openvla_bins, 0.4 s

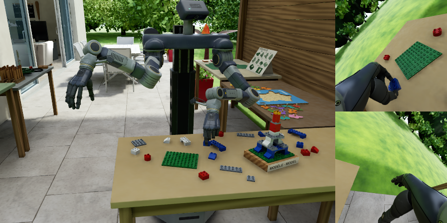R -350 -40 1112, -1 94 33, -29 31 -90, 96, tips 15 -12 123, 21 106 124, 4 106 125, -13 107 122, -28 104 102. L 190 144 1269, 0 94 34, 24 -33 91, 16, tips 15 -25 124, 15 -66 125, 7 -45 63, -10 -42 56, -22 -41 51. Base. Camera 632, 0 -94 -33

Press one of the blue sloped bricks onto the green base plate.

127 128 128 128 128 128 255 128 128 128 128 128 128 128 128 128 128 128 128 128 128 128 74 144 111 128 118 124 1 128 128 128 128 128 128 128 128 128 128 128 128 128 128 128 128 128 128
